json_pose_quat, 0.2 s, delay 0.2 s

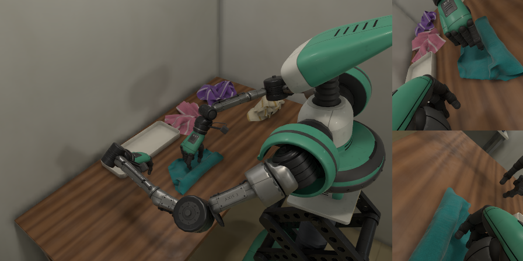R 472 87 814, 0 -1 -100, 14 99 -1, 23, tips 15 21 124, 15 74 125, 6 44 74, -10 40 66, -21 39 60. L 564 280 859, 2 -1 -100, -10 100 -1, 23, tips 15 -20 124, 15 -73 126, 6 -44 74, -10 -40 66, -22 -39 59. Base. Camera -70 814 1708, 46 -63 -62, -83 -56 -4
{"right": {"position": [0.472, 0.087, 0.814], "rotation": [0.000, 0.069, 0.998, -0.005], "gripper": 0.023, "thumb": [0.015, 0.021, 0.124], "index": [0.015, 0.074, 0.125], "middle": [0.006, 0.044, 0.074], "ring": [-0.010, 0.040, 0.066], "little": [-0.021, 0.039, 0.060]}, "left": {"position": [0.564, 0.280, 0.859], "rotation": [0.008, -0.048, 0.999, -0.003], "gripper": 0.023, "thumb": [0.015, -0.020, 0.124], "index": [0.015, -0.073, 0.126], "middle": [0.006, -0.044, 0.074], "ring": [-0.010, -0.040, 0.066], "little": [-0.022, -0.039, 0.059]}, "base": [0.000, 0.000, 0.000]}

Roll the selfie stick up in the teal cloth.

{"right": {"position": [0.483, 0.068, 0.826], "rotation": [0.000, 0.086, 0.996, -0.005], "ring": [-0.010, 0.040, 0.065], "little": [-0.021, 0.040, 0.060]}, "left": {"position": [0.562, 0.242, 0.857], "rotation": [0.010, -0.016, 1.000, -0.005], "thumb": [0.014, -0.021, 0.125], "middle": [0.006, -0.043, 0.075], "little": [-0.021, -0.039, 0.059]}}
